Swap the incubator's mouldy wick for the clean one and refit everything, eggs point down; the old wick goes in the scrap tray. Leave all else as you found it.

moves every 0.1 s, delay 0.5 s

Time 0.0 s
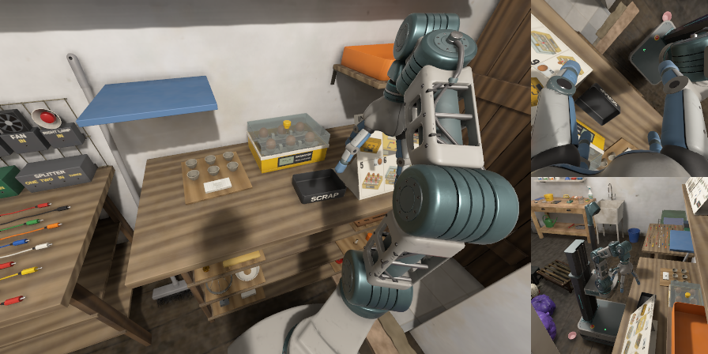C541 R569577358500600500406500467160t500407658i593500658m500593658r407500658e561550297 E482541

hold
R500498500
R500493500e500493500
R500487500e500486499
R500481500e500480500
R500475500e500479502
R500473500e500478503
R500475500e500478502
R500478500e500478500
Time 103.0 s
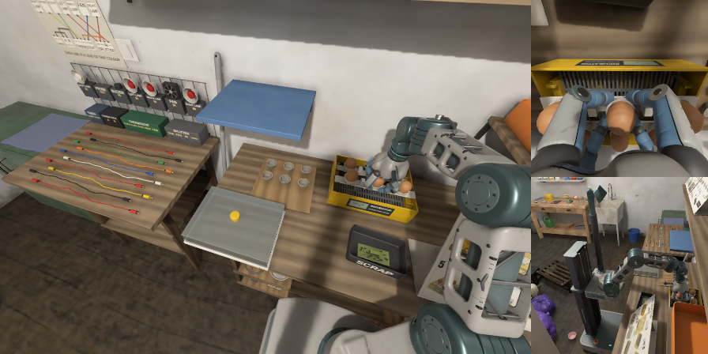C548 R603645376503599512452491587038t500474656i528500656m500531657r471500656e594561299 E518548

R499503496i481496491r520496491
R498501494i481496491r520496491
R498502497496500501500i481496491r520496491
R500505501492500502500i481496491r520496491
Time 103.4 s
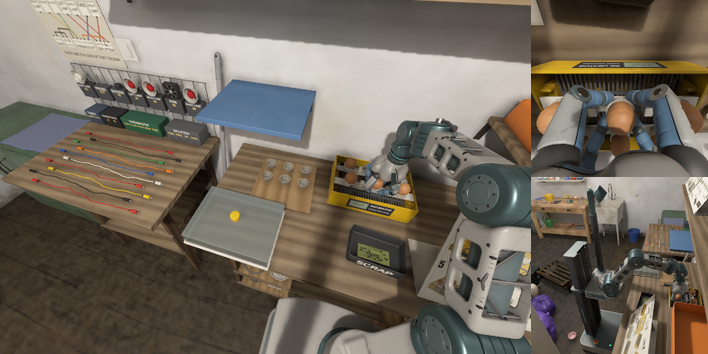C548 R604649375502599511452491587038t500474656i528500656m500531657r471500656e595562299 E518548

R501507503491500503500i481496491r520496491
R501506503493500503500i481496491r520496491
R501503502i481496491r520496491
Ri481496491r520496491
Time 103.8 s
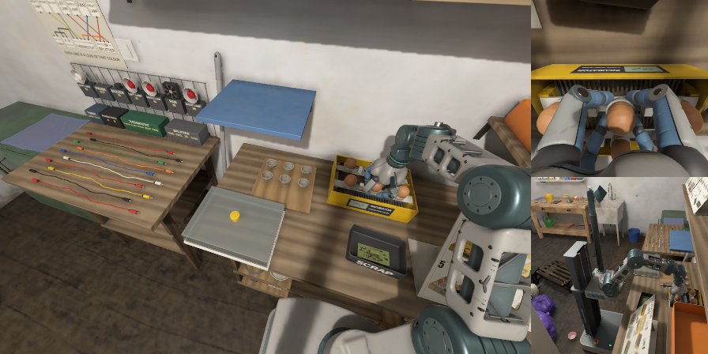C548 R603650374502599512453491588038t500474656i528500656m500531657r471500656e595562299 E518548

Ri480495491r520495491
R500500500499500500500i480495491r520495491
Ri480495491r520495491
Ri480495491r520495491
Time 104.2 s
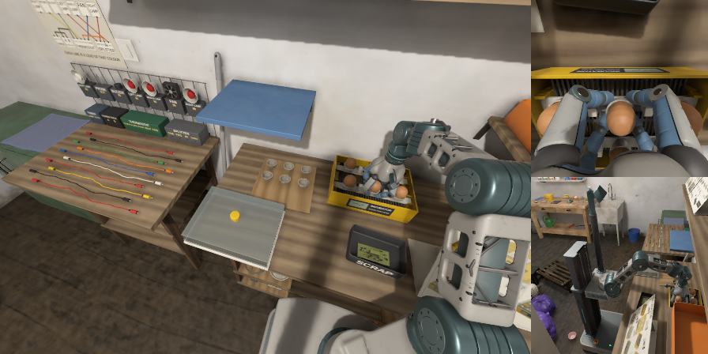C548 R604653375498600500453499588037t500474656i528500656m500531657r472500656e596565306 E518548

R500501500t500508497i485497494m500484493r515497494
Rt500503499i495499498m500494498r505499498
Rt500499500i501500500m500501500r499500500
Rt500497500i503500500m500503500r497500500
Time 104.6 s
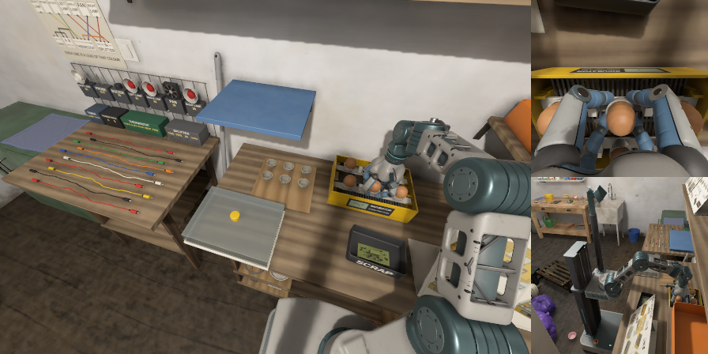C548 R604653375498600500453499588037t500474656i528500656m500531657r472500656e596566307 E518548

Rt500495500i505500500m500505500r495500500
Rt500488500i510500500m500510500r490500500
Rt500490501i508500501m500507501r492500501
Rm500503501
R500499500
R500493500m500499500
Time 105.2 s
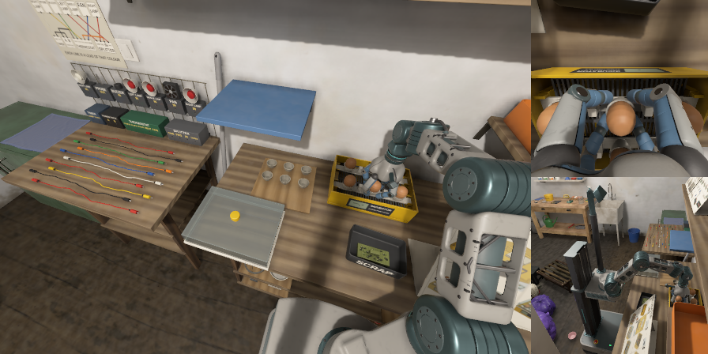C548 R604653375498600500453500588043t500472657i530500657m500533657r469500657e596566307 E518548

R500486500
R500477500
R500470500
R500464500
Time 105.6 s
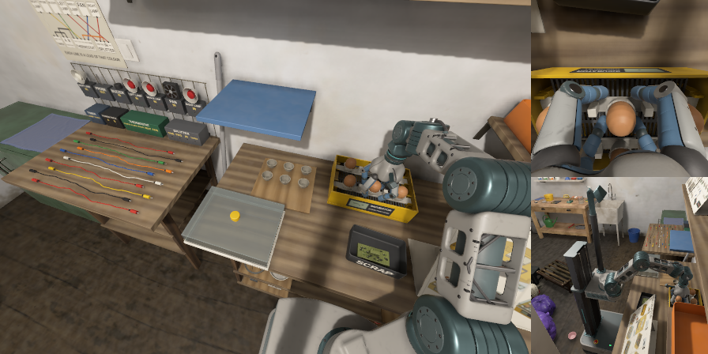C548 R604653375498600499453500588060t500461657i539500657m500540658r461500657e596566307 E518548

R497463499t500505500i495500500m500495500r505500500
R481470495e493493491
R463480491t500505500i495500500m500495500r505500500
R451491488i497500499m500497499r503500499
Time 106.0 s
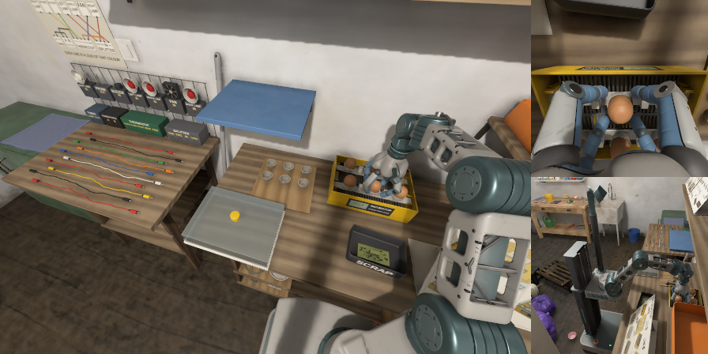C548 R604646375498600500453499588059t500461657i539500657m500539658r461500657e596564306 E518548

R447499487500500500500t500507498i490500497m500490497r510500497
R447503485t500503499i495500499m500495499r505500499
R447503485t500507498i490500497m500489497r510500497
R446503485t500497502i504500502m500504502r496500502
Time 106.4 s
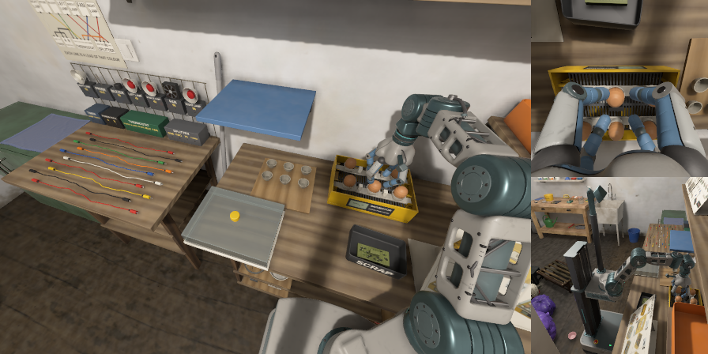C548 R598632374498600500453499588051t500465657i535500657m500536658r464500657e594561303 E518548

R446503485t500497501m500505502
R446503484r494500502
R447503484t500498500
R447503485
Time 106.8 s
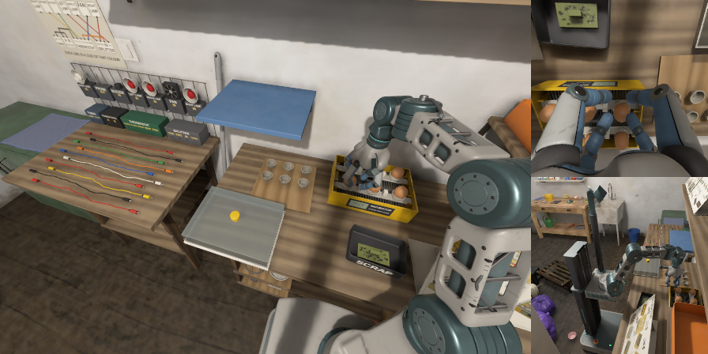C548 R577632368499600500453499588039t500470656i528500656m500529656r471500656e587556297 E518548

R447503485500500500500
R446503485e480503505
R446503486e479505505
R447503487
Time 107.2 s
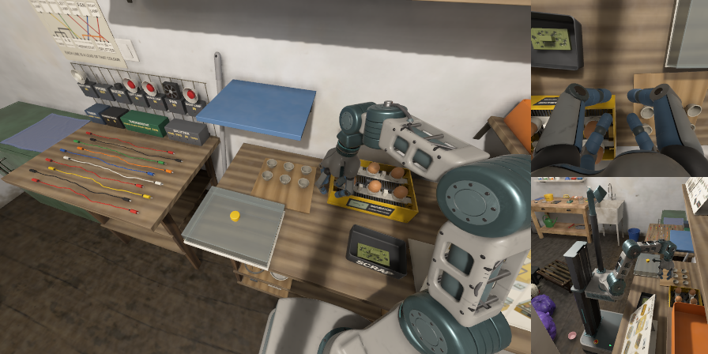C548 R554633361499600500453499588045t500468657i532500657m500532657r468500657e579554294 E518548

R446503488
R445503489
R445503490
R446503491500499500500
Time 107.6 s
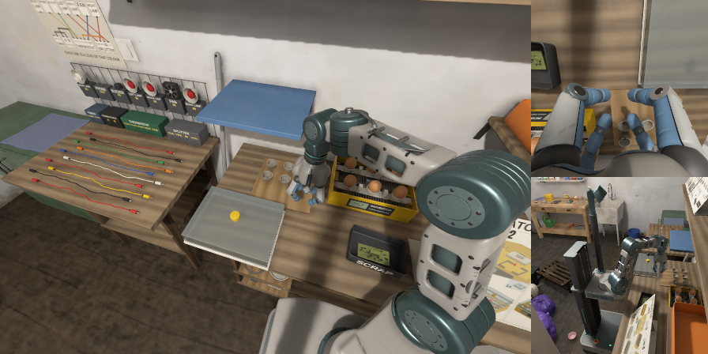C548 R531634354499600500453500588046t500467657i532500658m500532658r468500657e571553294 E518548

R446503492
R446503494
R449503495
R459502497
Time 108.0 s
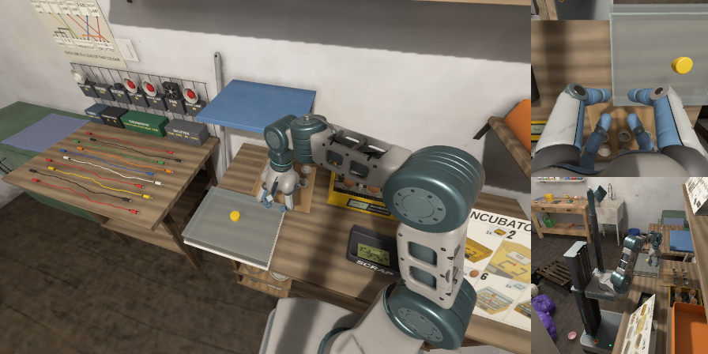C548 R508636348499600500453500588046t500467657i532500658m500532658r468500657e560555298 E518548

R471501498e480511507
R485501499
hold
hold
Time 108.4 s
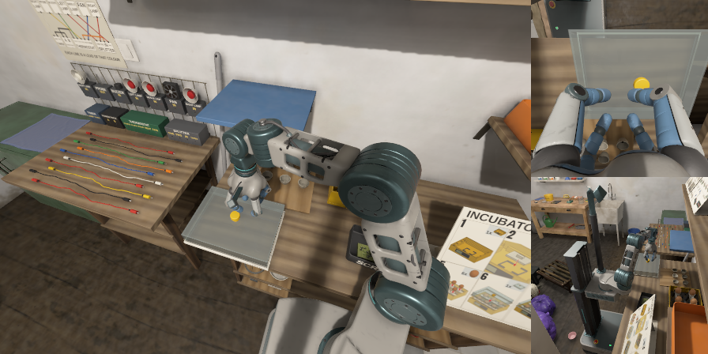C548 R485637345500600500452500588046t500467657i532500658m500532658r468500657e545559303 E518548

hold
hold
R500515499
R500530499t500504500i496500500m500496500r504500500
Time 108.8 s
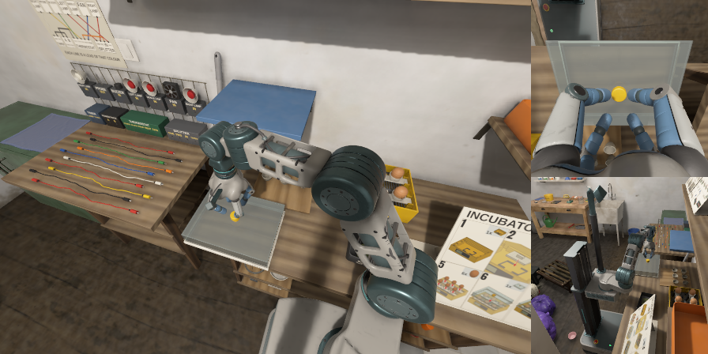C548 R475637344500600500452500588046t500467657i532500658m500532658r468500657e536563306 E518548

R500536499499500499500t500506498i490500497m500490497r509500497
R501532499t500503500i497500500m500497500r503500500
R501520499t500507498i489500496m500489496r511500497
Rt500498501i501500501m500502501r498500501
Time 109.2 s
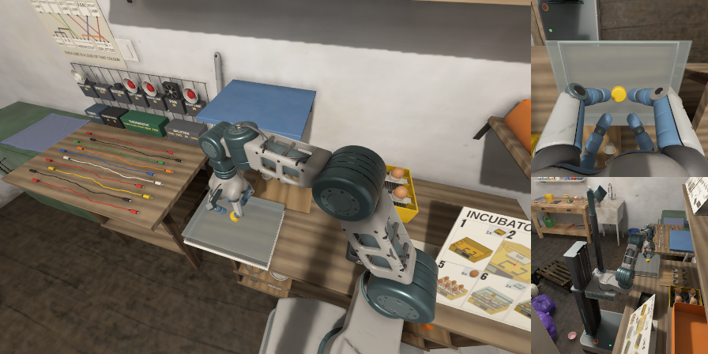C548 R475638344499600500452500588046t500467657i532500658m500532658r468500657e536563306 E518548

Rt500499501i503500501r498500501
Rt500502501i503500501
R500500500t500504501i502500501r498500501
Rt500505500
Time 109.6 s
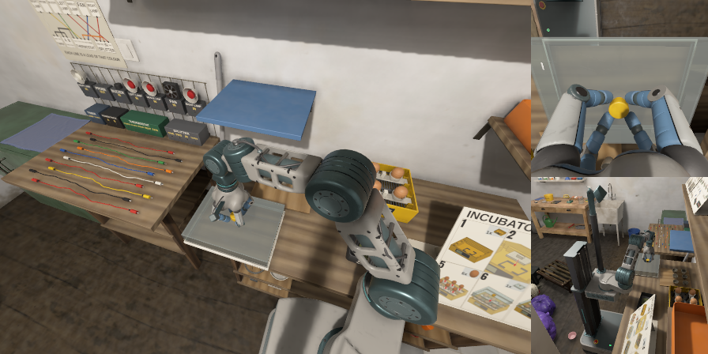C548 R475652343501600499452501588036t500472657i526500657m500527657r473500656e534566307 E518548

Rt500505500
Rt500505498i493500498m500494498r507500498
Rt500513493i479500490m500480491r521500491
Rt500520488i468500482m500468482r532500482
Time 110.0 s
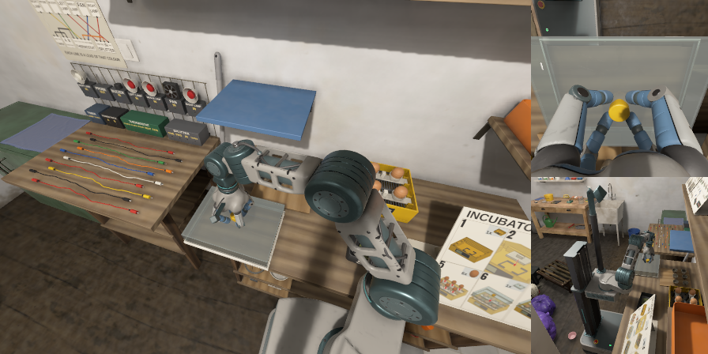C548 R475652343500600499452501588035t500474657i527500657m500528657r472500657e534567307 E518548

Rt500522487i469500480m500466479r533500480
R500498500i470500482r532500481
R500495500m500467480r531500481
R502490500
R512481501
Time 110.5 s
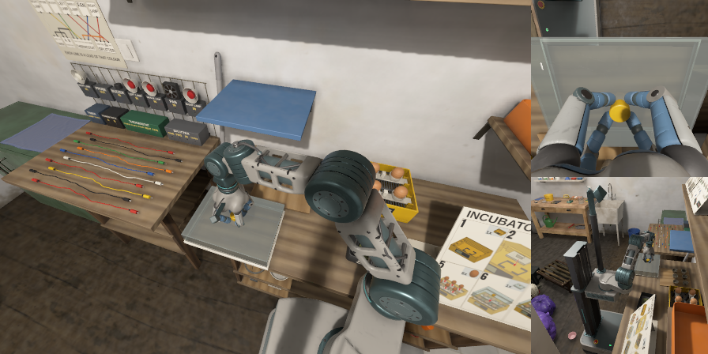C548 R475653343500600499452501588029t500478657i523500656m500526657r475500657e534567307 E518548

R525472503
R539468505
R547470506
R552473506
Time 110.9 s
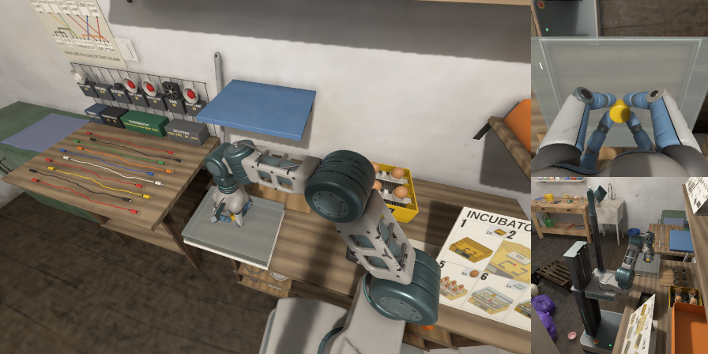C548 R475652343500600499452501588027t500479656i522500655m500525656r476500656e534567307 E518548

R553474506500500500500
R553475507
R552475508
R552474509
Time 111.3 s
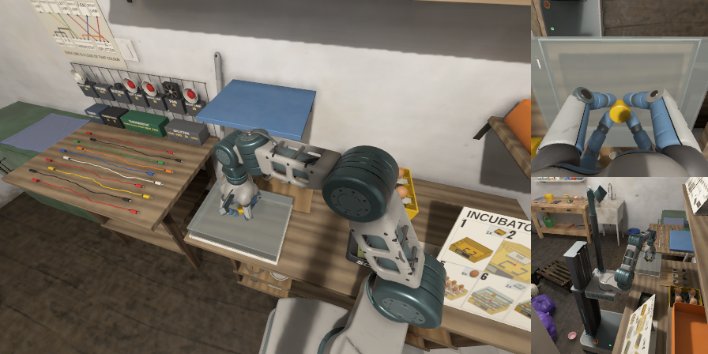C548 R484642345500600499452501588027t500479656i522500655m500525656r476500656e542561305 E518548

R552474510499501500500
R552474510
R552476511
R553482512
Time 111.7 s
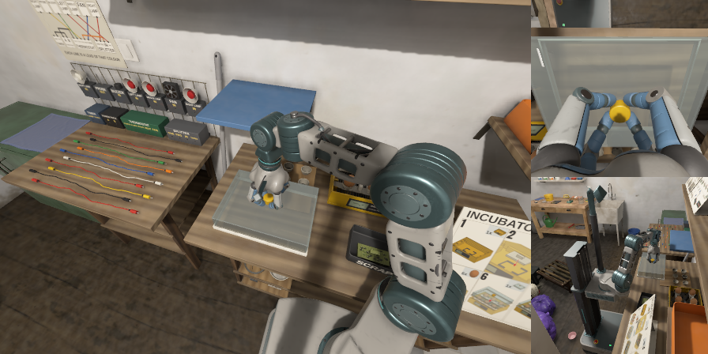C548 R506632348499600500452500588027t500479656i522500655m500525656r476500656e558555299 E518548

R555488514
R556493515500500500500e519504500
R555495516t500520489
R555495518
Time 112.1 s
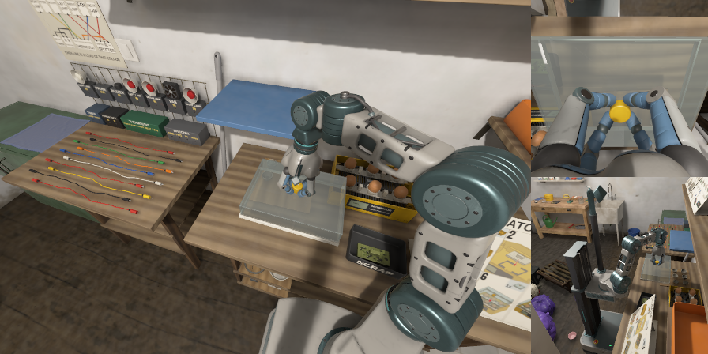C548 R528621352499600499453501588027t500479656i522500655m500525656r476500656e570552294 E518548

R554495521
R553495523
R552495523
R544495522500500500500
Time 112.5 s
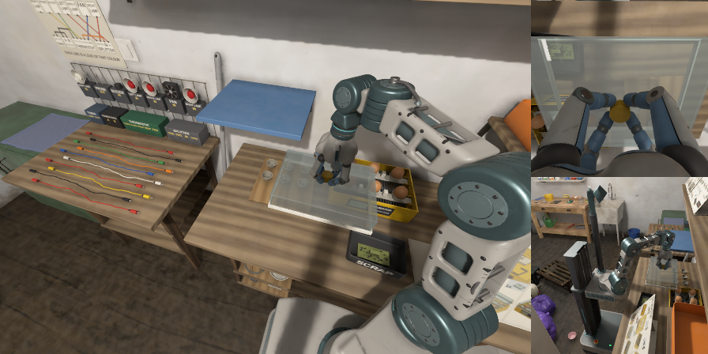C548 R551616358499600499453501588027t500479656i522500655m500525656r476500656e579552292 E518548

R536495520
R531494519
R528496518
R524498516e492504524
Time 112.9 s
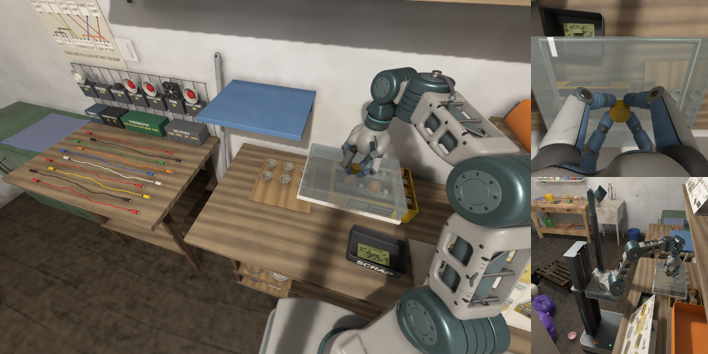C548 R574615367499600498453501588027t500479656i522500655m500525656r476500656e585554297 E518548

R521499516e486504525
R520500515e481504523
R519513515e489507520
R519530516i471499482m500466479r532499480e501510517
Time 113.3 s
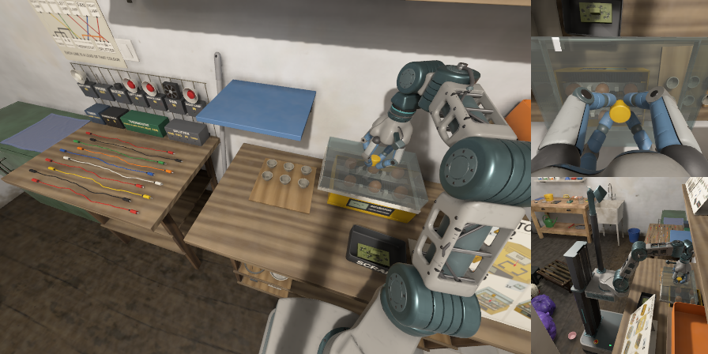C548 R591614376498600498453501588027t500479656i522500655m500525656r476500656e586554306 E518548

R518535514e507511516
R513530510
R504518505
hold
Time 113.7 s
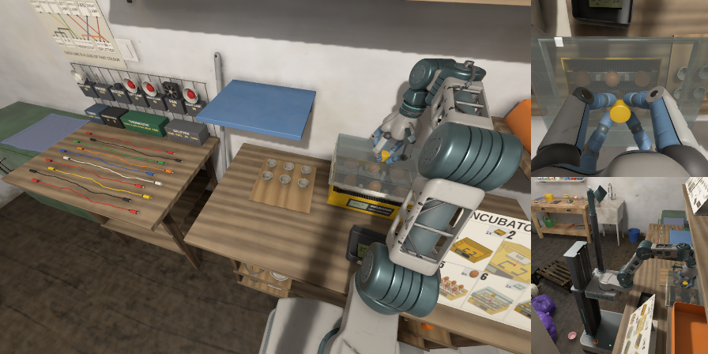C548 R601616382498600498453501588027t500479656i522500655m500525656r476500656e581556315 E518548

R499500501
R499498501500500500500
hold
R500499500
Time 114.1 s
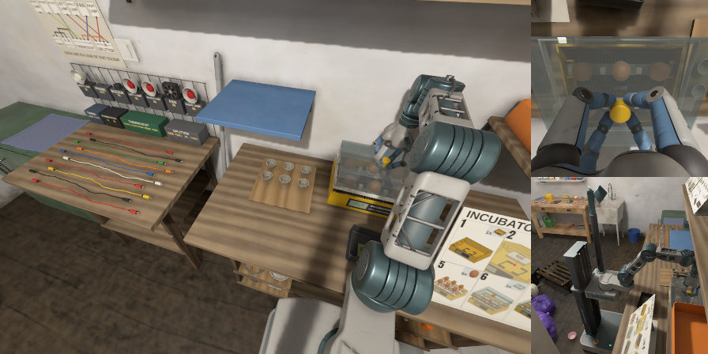C548 R608629387498600498453501588027t500479656i522500655m500525656r476500656e583560321 E518548

R500499499
hold
hold
R499502499501501500500
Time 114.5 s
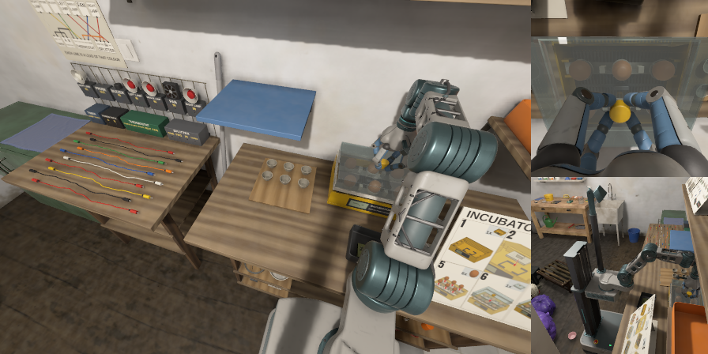C548 R609631388498600498453501588027t500479656i522500655m500525656r476500656e583560322 E518548

R498504499
R496503498
R495501497501500500500
R495501497501500499500
R497503498501500498500
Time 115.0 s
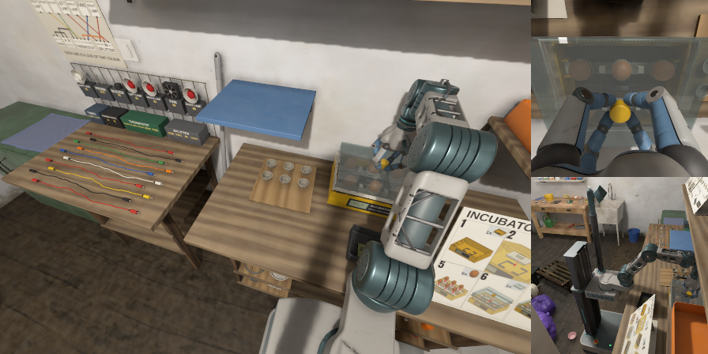C548 R608631388498600498453501588027t500479656i522500655m500525656r476500656e583560322 E518548

R499504500t500519490i471499482r532499480
R500503500i471499482r532499480
Ri471499482r532499480
R500500499i471499482r532499480
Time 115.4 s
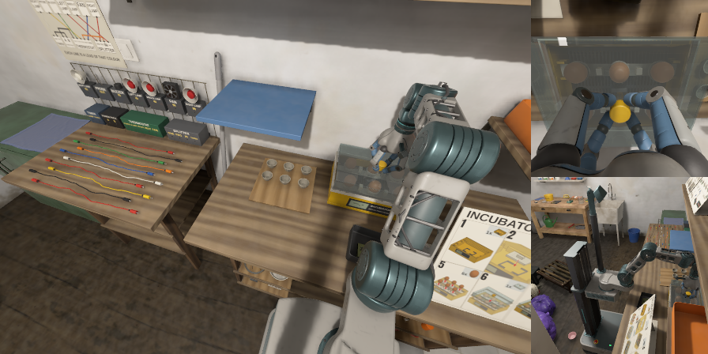C548 R607633387498600500453500589027t500479656i522500655m500525656r476500656e582559321 E518548

Ri471499482r532499480
Ri471499482r532499480
R500500500t500514493i477499488m500473485r525499486
Rt500505498i492500496m500490496r509500496
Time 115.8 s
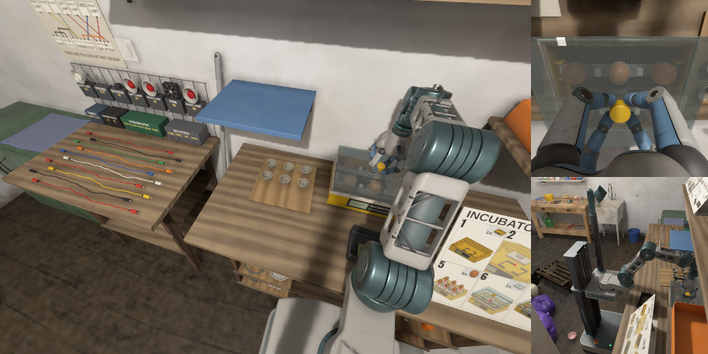C548 R607635387500600500453500588027t500479656i522500655m500525656r476500656e581558320 E518548

Rt500499500i501500500m500501500r499500500
Rt500497500i503500500m500503500r497500500
Rt500495500i505500500m500505500r495500500
Rt500491500i508500500m500507500r493500500
Rt500492501i507500501r494500501
Rm500502501r497500501
R500497500i502500501
R500483500i501500501
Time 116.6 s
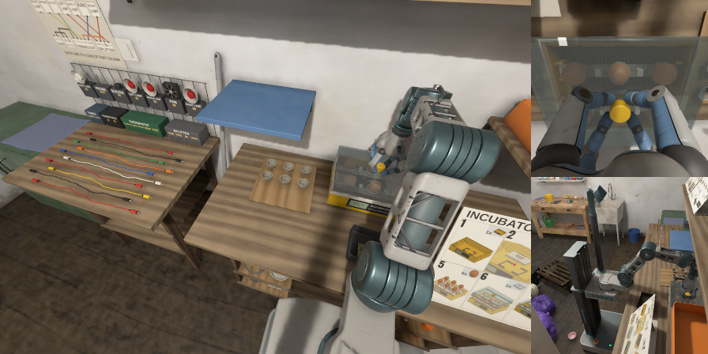C548 R607635387500600500453500588032t500476656i525500656m500528657r473500656e581558320 E518548

R499467498501500500500t500492500i507500501m500506500r493500500
R495460488503500499500t500488500i512500500m500512500r488500500
R491460478505500498500t500489500i511500500
R488463469507500497500
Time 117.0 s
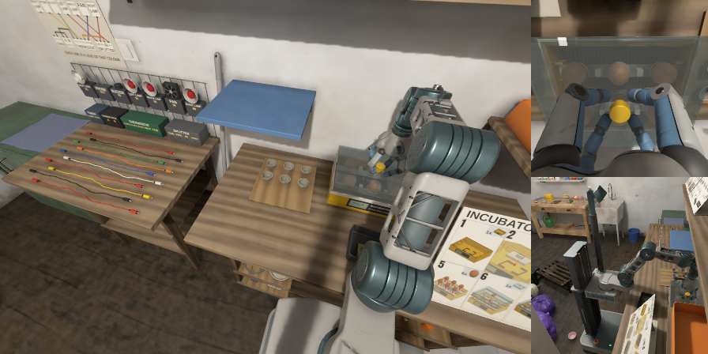C548 R607635387500600500453500588046t500468657i532500656m500533657r467500657e581558320 E518548

R486467465508500496500
R486471465508500496500
R486473467508500497500
R489478474506500498500
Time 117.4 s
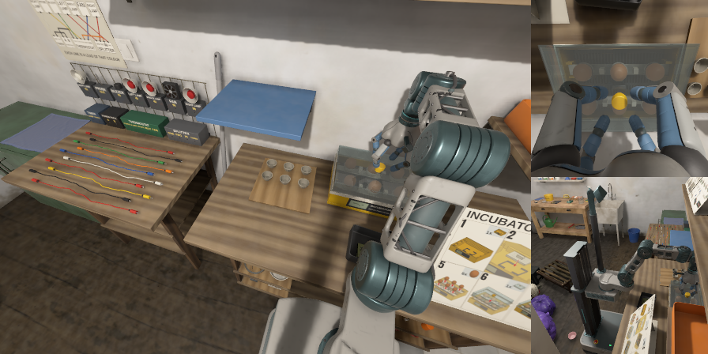C548 R605622384501600503454497588062t500459657i539500657m500540658r460500657e579556316 E518548

R493485482503500499500
R496493492
R499498498500500500500
hold
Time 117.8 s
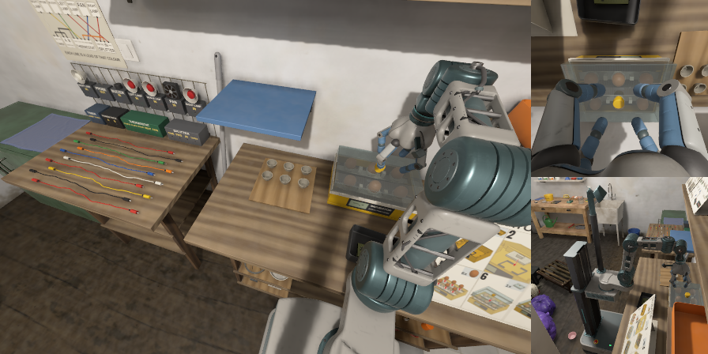C548 R600608370506598516453489588070t500455657i544500657m500544658r456500657e571548295 E518548

hold
R500500500
hold
hold
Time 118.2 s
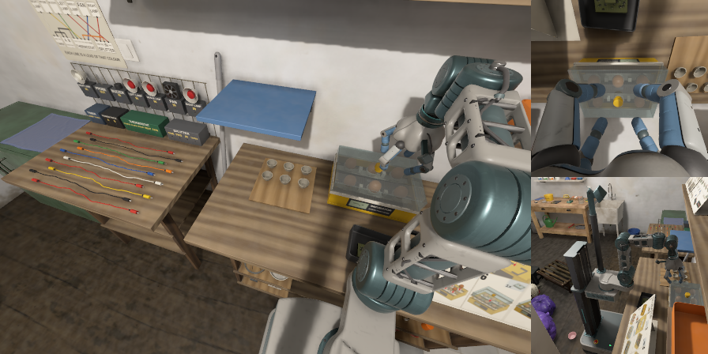C548 R598602364508597521453485587070t500455657i544500657m500545657r456500657e567547283 E518548

hold
hold
hold
hold
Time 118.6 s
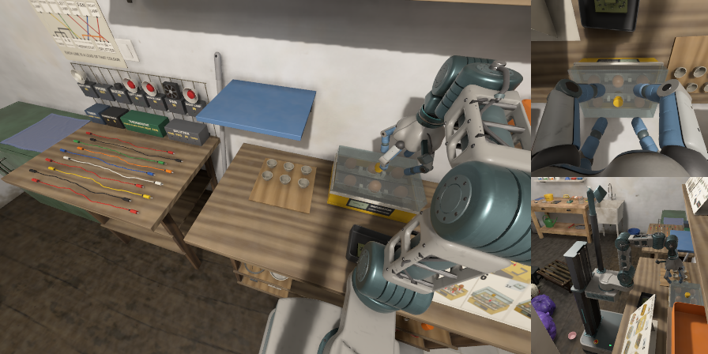C548 R598602364508597521453485587070t500455657i544500657m500545657r456500657e567547283 E518548

hold
hold
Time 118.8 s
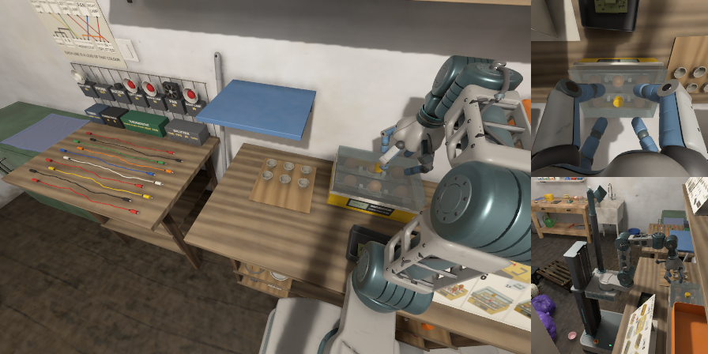C548 R598602364508597521453485587070t500455657i544500657m500545657r456500657e567547283 E518548

hold
hold
hold
hold
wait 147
done
